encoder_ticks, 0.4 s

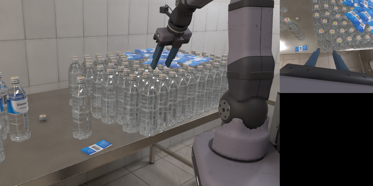R joints 69 2 107 6 39 -17, 251 -450 345, 25 -48 -84, -83 -55 6, 56. Torso joints 908. Camera 263 613 562, 6 -95 -31, -100 -7 4
2834,2068,3265,2115,2490,1855,56,908

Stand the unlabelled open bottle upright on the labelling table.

2773,2080,3279,1996,2389,2128,56,908
